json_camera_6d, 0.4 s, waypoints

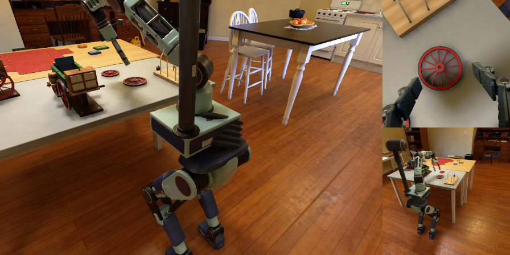R -346 -355 1205, 39 73 56, 34 45 -82, 97. Base. Camera 1320, 3 -84 -54
{"arm": {"position": [-0.346, -0.355, 1.205], "rotation": [0.855, -0.514, 0.069, 0.339, 0.453, -0.824], "gripper": 0.097}, "base": [0.000, 0.000, 0.000]}

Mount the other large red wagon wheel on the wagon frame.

{"arm": {"position": [-0.323, -0.295, 1.274], "rotation": [0.795, -0.579, -0.179, 0.205, 0.535, -0.819], "gripper": 0.138}, "base": [0.000, 0.000, 0.000]}
